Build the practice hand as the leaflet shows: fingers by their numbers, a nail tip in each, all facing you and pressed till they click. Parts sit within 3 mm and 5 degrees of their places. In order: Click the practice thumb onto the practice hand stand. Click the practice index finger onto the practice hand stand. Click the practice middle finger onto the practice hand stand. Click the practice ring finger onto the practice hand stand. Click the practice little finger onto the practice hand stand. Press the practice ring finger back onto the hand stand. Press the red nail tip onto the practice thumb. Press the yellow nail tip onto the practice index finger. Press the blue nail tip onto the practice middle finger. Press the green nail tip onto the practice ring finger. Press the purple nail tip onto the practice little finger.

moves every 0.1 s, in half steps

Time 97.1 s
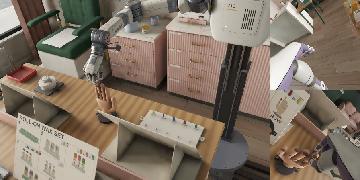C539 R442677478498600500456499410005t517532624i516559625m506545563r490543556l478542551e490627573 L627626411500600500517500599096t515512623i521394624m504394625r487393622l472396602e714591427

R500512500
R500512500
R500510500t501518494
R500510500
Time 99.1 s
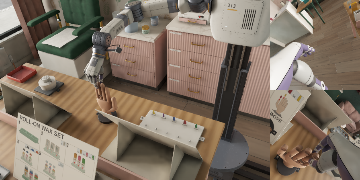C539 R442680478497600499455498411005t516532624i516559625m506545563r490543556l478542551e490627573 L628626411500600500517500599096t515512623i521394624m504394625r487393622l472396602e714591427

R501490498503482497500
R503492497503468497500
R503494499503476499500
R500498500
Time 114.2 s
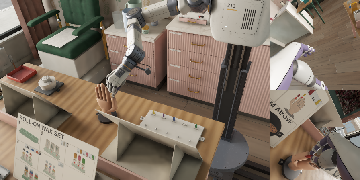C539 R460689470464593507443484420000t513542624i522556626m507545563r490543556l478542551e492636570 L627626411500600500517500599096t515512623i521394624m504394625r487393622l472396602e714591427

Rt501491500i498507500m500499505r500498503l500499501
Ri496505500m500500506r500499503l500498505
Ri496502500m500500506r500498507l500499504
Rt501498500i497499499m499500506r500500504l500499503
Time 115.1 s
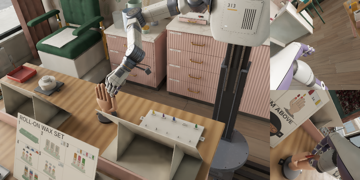C539 R460689470464593507443484419004t515533624i516561626m506544574r490541564l479540558e492636570 L627626411500600500517500599096t515512623i521394624m504394625r487393622l472396602e714591427

R499498497503502497500i499500500l500500502
R497494495508502494500r500499501
R497494495506502496500
hold
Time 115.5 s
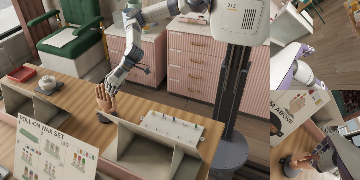C539 R460688470467594510442488420004t515533624i515561626m506544574r490540566l478540559e492636567 L627626411500600500517500599096t515512623i521394624m504394625r487393622l472396602e714591427

hold
Rt500503501i501494500
hold
Rt500504500i501494500
Rt500506500i501494500
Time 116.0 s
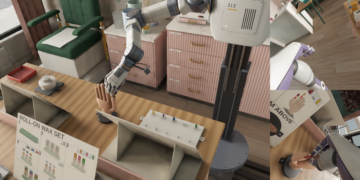C539 R460688470467594510441488420000t515536625i516556626m506544574r490540566l478540559e492636567 L627626411500600500517500599096t515512623i521394624m504394625r487393622l472396602e714591427

Rt500506500
Ri500496499
Rt500502499i500496499
Rt501506497i501492497m500500498r500500498l501500499
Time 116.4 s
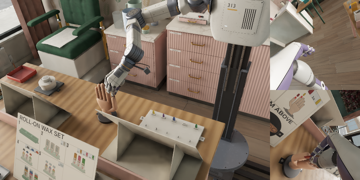C539 R460688470467594510441488420000t515539625i516553626m506544574r490540566l478540559e492636567 L628626411500600500517500599096t515512623i521394624m504394625r487393622l472396602e714591427

Rt501510496i502488496m500500497r500500497l501500497
Rm500500497
Rt501511496m500500497r500500497
Rt502513495i502488495m500500497r500500497l500500498
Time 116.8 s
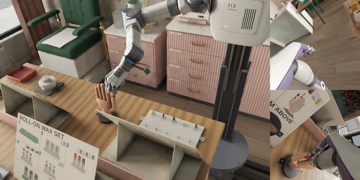C539 R460688470467594510441488420000t515539624i517551626m506544571r490540563l479540557e492636567 L627626411500600500517500599096t515512623i521394624m504394625r487393622l472396602e714591427

R500506500t503520492i504482492m500500497l500500498
R500512500t503520492i504480491m500500497r500500497l500500498
R500518500m500500497r500500497l500501498
R500524500t503520492m500500497l500501498
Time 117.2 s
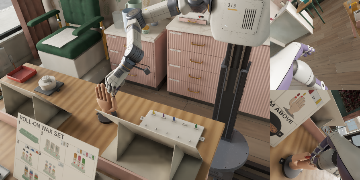C539 R460689470467594510441488420000t514540624i517551625m506544568r491540560l479540555e492637567 L628626411500600500517500599096t515512623i521394624m504394625r487393622l472396602e714590427

R500528500
R500532500t504519493m500500497r499501498l500501498
R499530502
hold
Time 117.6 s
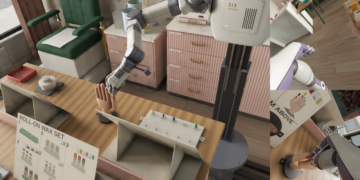C539 R460690469466593509441486420000t512542623i516552626m506544564r490541557l478541552e492638567 L628626411500600500517500599096t515512623i521394624m504394625r487393622l472396602e714591427

Rm500501499r500501499l500501499
hold
hold
R497514501t505517493r500502499
R497504501
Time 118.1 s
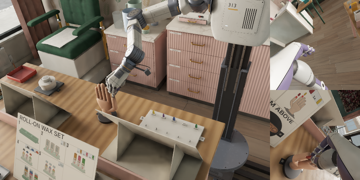C539 R460689470466594510441487420000t513542623i516552626m506545563r490542556l478542551e492637567 L628626411500600500517500599096t515512623i521394624m504394625r487393622l472396602e714591427

R498498499
R500492500t503514495i503484494
R499492502t501505498i501495498
Rt499499500i499501500r500499500
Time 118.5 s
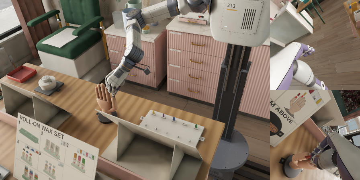C539 R460689470467594510441488420000t514541624i518552626m506545563r490543556l478542551e492637568 L627626411500600500517500599096t515512623i521394624m504394625r487393622l472396602e714591427

Rt499497500i499503500
Rt499496500i499505500
Rt500493500i499510500m500499505r500499504l501498503
Rt501494500i499507499m500499504l501497504
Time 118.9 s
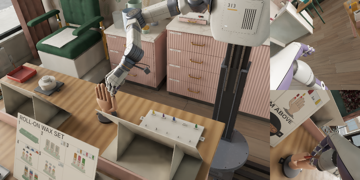C539 R460688470467594510441488420000t513536624i516557626m506545564r490542556l478542551e492637568 L628626411500600500517500599096t515512623i521394624m504394625r487393622l472396602e714590427

Rt501497500m500499507r500498507l500499504
R503498499t501500500i499500500m500500504r500499505l500499502
R510482501501500498500m500501504r500500504l500500502
R523470501497500495500i500499500m500500502r500500502
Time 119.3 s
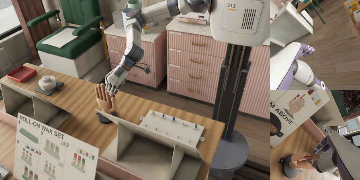C539 R461687470467594511441489420005t514533624i515562626m506544570r490540563l478540556e491636568 L627626411500600500517500599096t515512623i521394624m504394625r487393622l472396602e714591427

R549498505494498492500m500500502r500500502l500500502
R577540508492498487500m500500502r500500502
R589562510491498482500m500500502l500500502e506508514
R587564509491500482500m500500502
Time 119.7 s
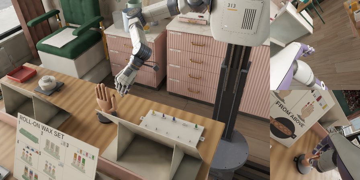C539 R473690471474596506441489420004t514533624i516561625m506544572r490540565l478540557e492636571 L628626411500600500517500599096t515512623i521394624m504394625r487393622l472396602e714591427

R587566509491500482500
R586566507490498484500l501500501
R586568507490498484500
R584568508493500483500
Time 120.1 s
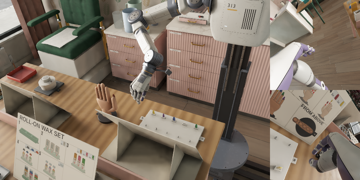C539 R494706472487599498440491420004t514533624i516561625m506544574r490541566l479540559e495642573 L627626411500600500517500599096t515512623i521394624m504394625r487393622l472396602e714591427

R577568508492500485500l500499501
R561564507493498489500
R536558505496498492500
R512548502
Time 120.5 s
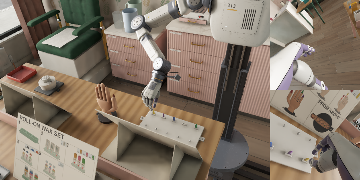C539 R507720474496600494440493420004t514533624i516561625m506544574r490541566l479539560e499650573 L628626411500600500517500599096t515512623i521394624m504394625r487393622l472396602e714591427

R501528498
hold
R500500500
hold
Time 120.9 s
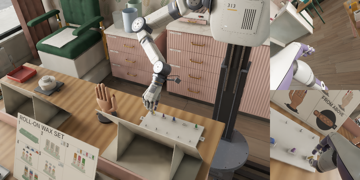C539 R508723474496600494440493420004t514533624i516561625m506544574r490541566l479539560e499652573 L627626411500600500517500599096t515512623i521394624m504394625r487393622l472396602e714591427

hold
hold
hold
R498498499
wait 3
R502502501500502500500
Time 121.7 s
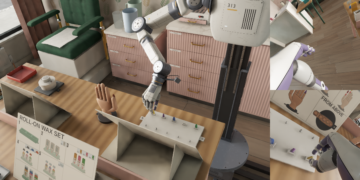C539 R507723474496600494440493420004t514533624i516561625m506544574r490541566l479539560e499652573 L627626411500600500517500599096t515512623i521394624m504394625r487393622l472396602e714591427

Rt500504500i500496500
hold
Ri500496500
Rt500504500i500496500
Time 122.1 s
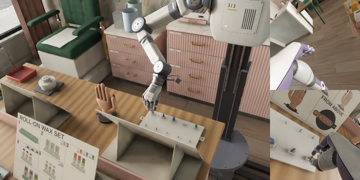C539 R508723474496600494440493421000t515537624i516557625m506544574r490541566l479539560e500652573 L627626411500600500517500599096t515512623i521394624m504394625r487393622l472396602e714591427

Ri500496500
Rt500504500i500495500
Rt500504500i500495500
Rt501502499i501497499
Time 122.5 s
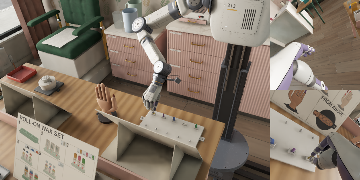C539 R508723474496600494440493421000t515539625i516554626m506544574r490541566l479539560e500652573 L627626411500600500517500599096t515512623i521394624m504394625r487393622l472396602e714591427

R500496500t501506498i501493497m500500498r500500498l500501498
R500472500t502510496i502491496m500500497r500500497l501500497
R496442501t501512496i501494497m500500497
R469426505i501496497m500500497r500500497l501501497
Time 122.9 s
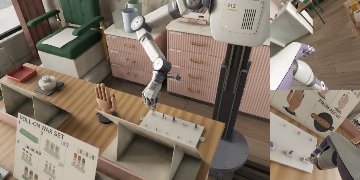C539 R507717474496600493440492421000t515538625i517550625m506544571r490540563l479539557e498649574 L627626411500600500517500599096t515512623i521394624m504394625r487393622l472396602e714591427

R443420509t501511496m500500497r500500497l501500497e474428521
R425418512t502511496i501494497m500500497
R419420512498502499500t502508497m500500497r500500497l500500498
R416422513
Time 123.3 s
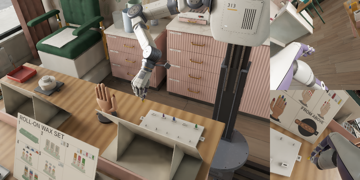C539 R493700476496600493439492421000t515541623i516554625m506544568r491540560l479539554e494634579 L627626411500600500517500599096t515512623i521394624m504394625r487393622l472396602e714591427

R416424513i501490496m500500497r499501497l500500498
R416422513
R416424513m500500497l500501498
R417426511
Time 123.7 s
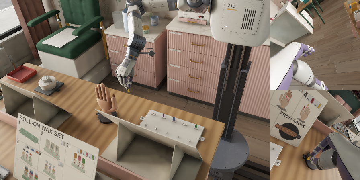C539 R477685478496600493439492421000t515540624i516553625m506544565r490541558l479539553e493622584 L628626411500600500517500599096t515512623i521394624m504394625r487393622l472396602e714591427

R415426509500502500500i501492497m500501498r500501499
R418432501
R425446493r500501499l500501499
R441474475
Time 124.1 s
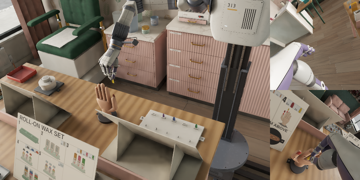C539 R458669479497600493438492422000t515540624i516553625m506545563r490542557l478541551e492620583 L628626411500600500517500599096t515512623i521394624m504394625r487393622l472396602e714591427

R464502461
R484510470
hold
hold
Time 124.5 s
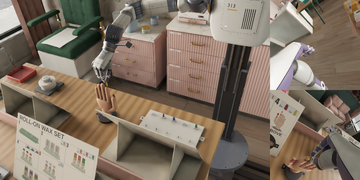C539 R453670473497600493438492422000t515540624i516553625m506545563r490542556l478542551e491625576 L627627410500600500517500599096t515512623i521394624m504394625r487393622l472396602e714591427

hold
hold
R499504502499500502500
R497508501497500501500
